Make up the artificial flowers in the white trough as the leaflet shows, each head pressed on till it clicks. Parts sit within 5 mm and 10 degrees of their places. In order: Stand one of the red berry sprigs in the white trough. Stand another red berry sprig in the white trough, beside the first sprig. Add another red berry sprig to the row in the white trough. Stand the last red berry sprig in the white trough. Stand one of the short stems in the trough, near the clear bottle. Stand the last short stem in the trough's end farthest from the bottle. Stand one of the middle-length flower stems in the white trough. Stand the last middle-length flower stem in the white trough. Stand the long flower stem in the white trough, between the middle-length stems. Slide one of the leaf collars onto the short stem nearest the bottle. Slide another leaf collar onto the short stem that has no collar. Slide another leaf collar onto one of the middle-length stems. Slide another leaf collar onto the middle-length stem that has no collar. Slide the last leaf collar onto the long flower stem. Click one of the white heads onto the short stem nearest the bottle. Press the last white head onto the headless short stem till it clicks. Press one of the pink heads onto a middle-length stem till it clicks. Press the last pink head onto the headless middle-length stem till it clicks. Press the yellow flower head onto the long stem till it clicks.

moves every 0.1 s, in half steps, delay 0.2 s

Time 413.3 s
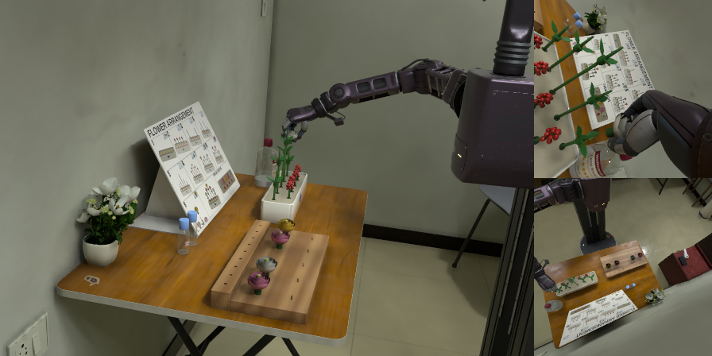C518 R527604682464590524410474464017t513516604i513555605m506537556r492535550l482534545e624548667

Rm500500501
hold
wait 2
R501498496
hold
R500498493
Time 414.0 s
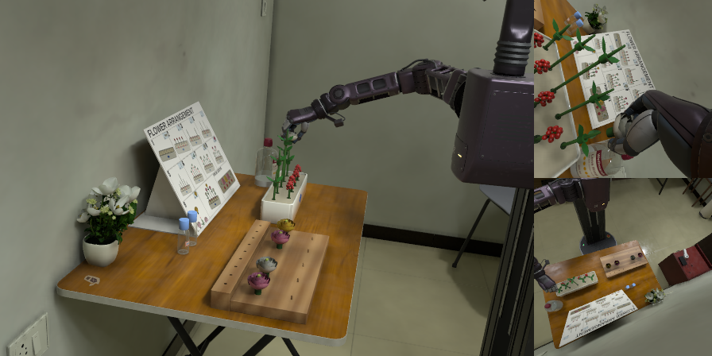C518 R527604682464590524410474464018t512515604i513555605m506537556r492535551l482534546e623548666

R501498496
hold
hold
hold
R502500494t501505499
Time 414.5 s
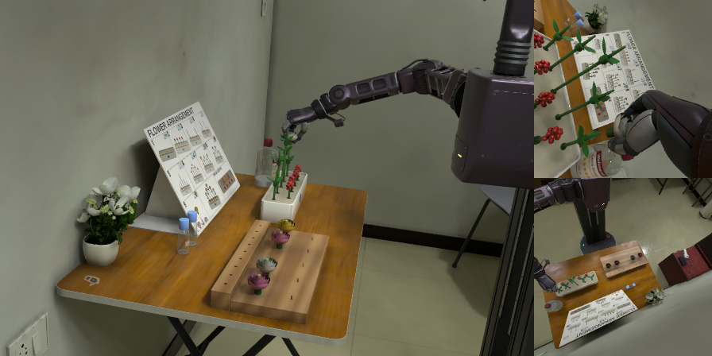C518 R527604682464590524410474464018t512515604i513555605m506537556r492535551l482534546e623548667

R503504492
R503508492
R503510492
R502508494
R501508496
R499508497
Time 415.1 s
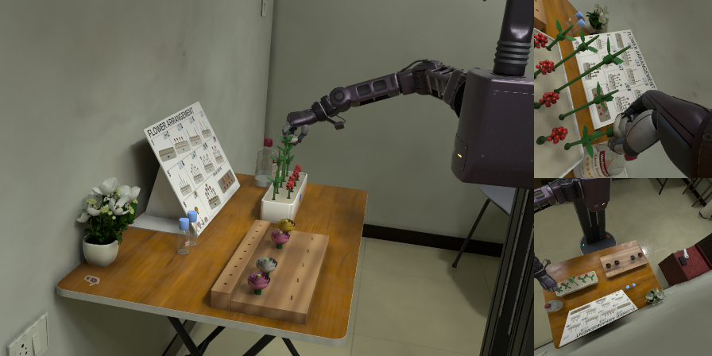C518 R527606681464590524410474464017t513516604i513555605m506537556r492535551l482534546e624548667

R501510498
hold
R502502497
hold
hold
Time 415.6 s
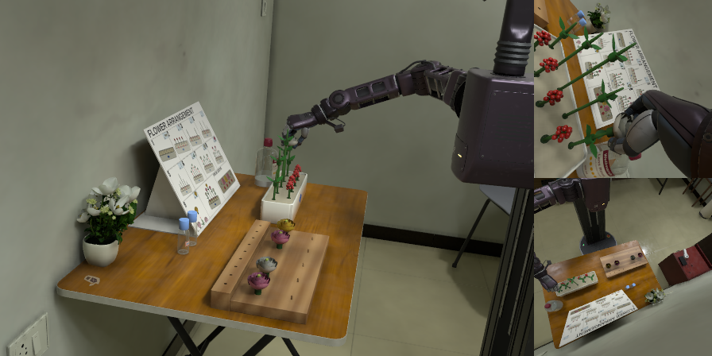C518 R527608681464590524410474464017t513516604i513555605m506537556r492535551l482534546e623549666

R500502500
R499506502
R499510502i500495499
R502514501t500505500i500494499
R500516500r500500499l500500499
R501518498m500499500
